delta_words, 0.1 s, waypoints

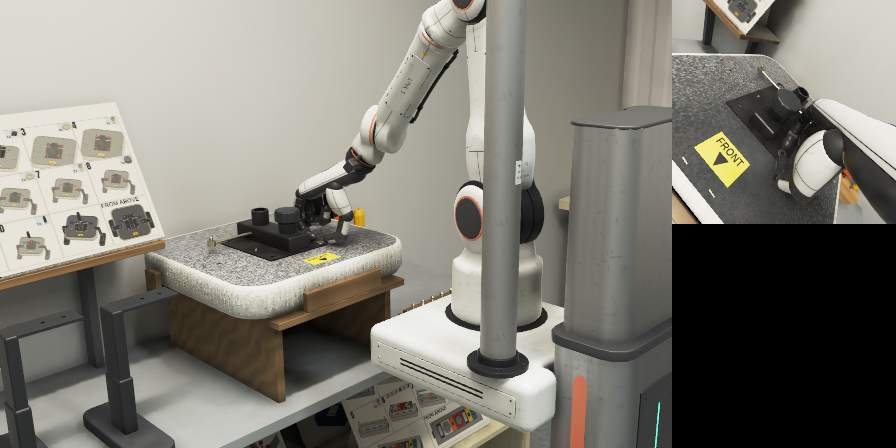R -48 497 1615, -4 100 2, -87 -5 49, 4, tips 24 48 155, 26 85 157, 9 62 95, -14 59 86, -30 57 78. Base. Camera 748, -1 27 96, 100 3 0

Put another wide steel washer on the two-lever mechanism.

R up 4 open 1t500498501i500500500m500500499r500500500l500501499 B500500500
